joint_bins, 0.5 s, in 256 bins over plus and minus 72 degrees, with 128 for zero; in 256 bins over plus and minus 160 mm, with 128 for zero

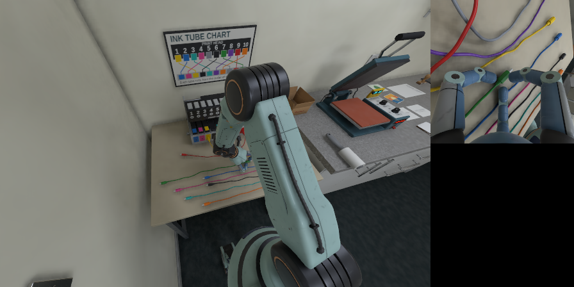R joints -9 43 117 115 -43 39, 414 -84 859, 1 -61 -79, -87 -40 30, 24, tips 0 -20 132, 18 10 133, -16 12 132. Torso joints 310. Base. Head -14 52. Camera 42 191 1557, 60 -15 -78, -25 -97 0

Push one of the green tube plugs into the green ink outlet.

128 128 128 128 128 128 26 128 132 128 124 126 128 132 126 129 128 128 128 128 128 128
